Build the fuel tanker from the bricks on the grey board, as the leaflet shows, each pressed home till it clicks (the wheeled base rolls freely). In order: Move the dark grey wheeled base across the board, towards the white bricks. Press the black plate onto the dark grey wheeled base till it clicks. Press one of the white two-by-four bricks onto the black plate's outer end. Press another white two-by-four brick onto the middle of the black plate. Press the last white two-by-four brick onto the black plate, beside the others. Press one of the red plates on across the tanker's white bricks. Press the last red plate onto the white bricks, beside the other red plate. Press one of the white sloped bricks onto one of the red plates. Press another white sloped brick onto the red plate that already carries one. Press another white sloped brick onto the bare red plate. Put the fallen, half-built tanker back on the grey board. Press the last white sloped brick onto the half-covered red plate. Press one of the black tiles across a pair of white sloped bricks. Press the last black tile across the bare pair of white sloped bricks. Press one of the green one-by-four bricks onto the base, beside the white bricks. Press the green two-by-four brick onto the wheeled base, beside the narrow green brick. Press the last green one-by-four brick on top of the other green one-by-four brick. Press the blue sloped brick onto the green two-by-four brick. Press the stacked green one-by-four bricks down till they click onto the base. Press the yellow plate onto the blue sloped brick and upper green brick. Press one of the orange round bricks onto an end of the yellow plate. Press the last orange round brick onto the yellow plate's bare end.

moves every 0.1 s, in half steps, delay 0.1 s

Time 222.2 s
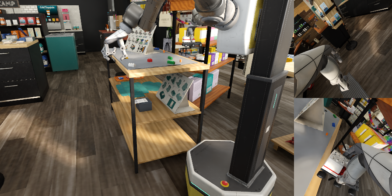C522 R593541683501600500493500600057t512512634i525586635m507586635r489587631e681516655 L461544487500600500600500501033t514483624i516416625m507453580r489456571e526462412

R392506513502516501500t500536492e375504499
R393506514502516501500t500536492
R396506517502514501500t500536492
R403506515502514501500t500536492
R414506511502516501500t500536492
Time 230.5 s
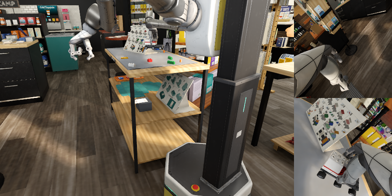C522 R514545689500600500531500595057t512512634i525586635m507586634r489587631e590511638 L418544493500600500600500493033t514483624i516416625m507453580r489456571e477462413

Rt500536492 B503505499
Rt500536492 B503505499
Rt500536492 B503506498
Rt500536492 B503507498
Rt500536492m500488497 B504508498
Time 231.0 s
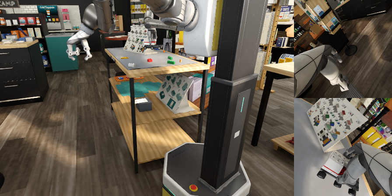C522 R512546689500600500532500595057t512512634i525586635m507586634r489586631e588511638 L415544493500600500600500493033t514483624i516416625m507453580r489456571e474462413

Rt500536492 B504508498
Rt500536492 B505509497
Rt500536492 B505509497
Rt500536492 B505509497
Rt500536492 B505509497
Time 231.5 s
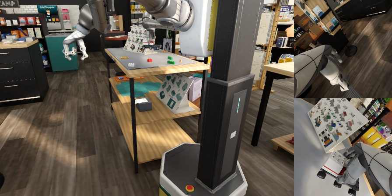C522 R508546689500600500533500594057t512512634i525586635m507586634r489586631e584511637 L410544494500600500600500492033t514483624i516416625m507453580r489456571e468462413

Rt500536492 B505510497
Rt500536492 B505510498
Rt500536492 B504509498
Rt500536492 B504509497
Rt500536492 B504509497
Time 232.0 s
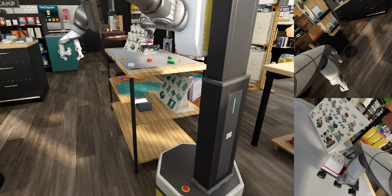C522 R505546689500600500534500594057t512512634i525586635m507586634r489586631e580511636 L404544495500600500600500491033t514483624i516416625m507453580r489456571e462462414

Rt500536492 B504508498
Rt500536492 B504507498
Rt500536492 B504506498
Rt500536492 B503505498
Rt500536492 B502504499
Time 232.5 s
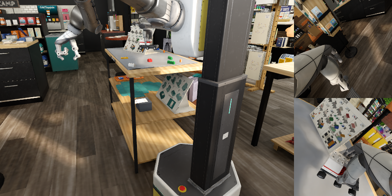C522 R502546689500600500535500594057t512512634i525586635m507586634r489586631e577511636 L400544496500600500599500490033t514483624i516416625m507453580r489456571e457462414

Rt500536492 B502504499
Rt500536492
Rt500536492 B501501500
Rt500536492 B500501500
Rt500536492 B501503499
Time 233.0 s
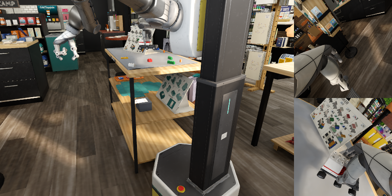C522 R501546689500600500535500594057t512512634i525586635m507586634r489586631e576511636 L398544496500600500599500490033t514483624i516416625m507453580r489456571e455462414

Rt500536492 B502503499
Rt500536492
Rt500536492
Rt500536492
Rt500536492
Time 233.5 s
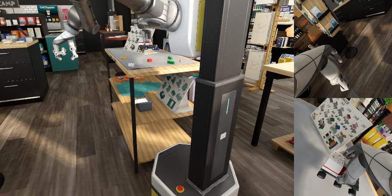C522 R500546690500600500535500594057t512512634i525586635m507586634r489586631e575511636 L397544497500600500599500489033t514483624i516416625m507453580r489456571e453462414

Rt500536492
Rt500536492
Rt500536492
Rt500536492
Rt500536492
Rt500536492
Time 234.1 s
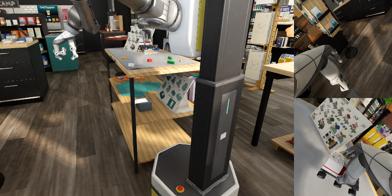C522 R500546690500600500535500594057t512512634i525586635m507586634r489586631e575511636 L397544497500600500599500489033t514483624i516416625m507453580r489456571e453462414

Rt500536492
R503500499t500536492
R503508499t500536492
R504520498t500536492
R506534499t500536492
R506542499t500536492
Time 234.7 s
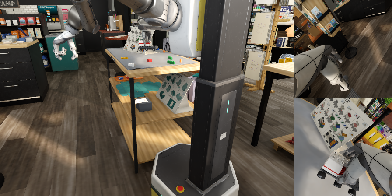C522 R500549689500600500535500594057t512512634i525586635m507586634r489586631e575513635 L397544497500600500599500489033t514483624i516416625m507453580r489456571e453462414

R507542500500502500500t500536492
R506540499t500536492
R503532499t500536492
R503524499t500536492
R504516501t500536492
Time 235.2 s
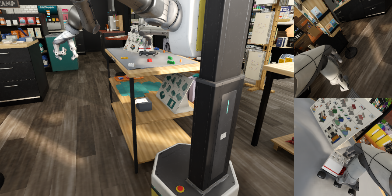C522 R501560690501600500536500593057t512512634i525586635m507586634r489586631e575519634 L397544497500600500599500489033t514483624i516416625m507453580r489456571e453462414

R506510499t500536492
R504506498t500536492
R503504499t500536492
Rt500536492
R503500499t500536492
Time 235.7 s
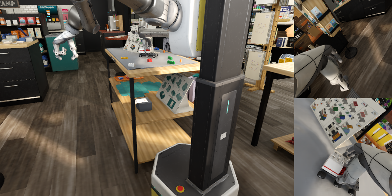C522 R501563690500600500536500593057t512512634i525585635m507586634r489586631e575521633 L397544497500600500599500489033t514483624i516416625m507453580r489456571e453462414

Rt500536492
Rt500536492
Rt500536492
Rt500536492
Rt500526496i499487498m500492498r500497500 L503498502
Rt500508500i500496500m500497500r500499500 L507500514500502500500
